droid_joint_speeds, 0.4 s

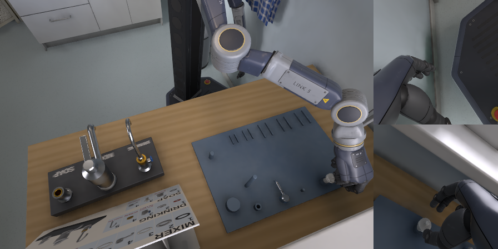R joints 29 74 -79 35 52 -50 47, 740 -332 905, 6 12 -99, 87 -50 -1, 40, tips 15 20 124, 24 75 125, 6 74 125, -10 40 66, -21 39 60. L joints -11 -19 14 38 23 -12 -24, 83 240 435, -49 0 -87, -87 0 49, 96, tips 15 12 123, 21 -106 124, 4 -106 125, -13 -107 122, -28 -104 102. Torso joints 605. Base. Camera 523 -758 1505, -33 38 -86, 76 65 0

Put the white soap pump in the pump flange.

[-0.01, -0.01, 0.00, -0.02, 0.00, 0.01, 0.00, 0.59, 0.000, 0.000, 0.000, 0.000, 0.000, 0.000, 0.000, 0.000, 0.000, 0.000, 0.000, 0.000, 0.000, 0.000, 0.000, 0.00, 0.00, 0.00, 0.00, 0.00, 0.00, 0.00, 0.00, 0.000, 0.000, 0.000, 0.000, 0.000, 0.000, 0.000, 0.000, 0.000, 0.000, 0.000, 0.000, 0.000, 0.000, 0.000, 0.000, 0.000, 0.000, 0.000]
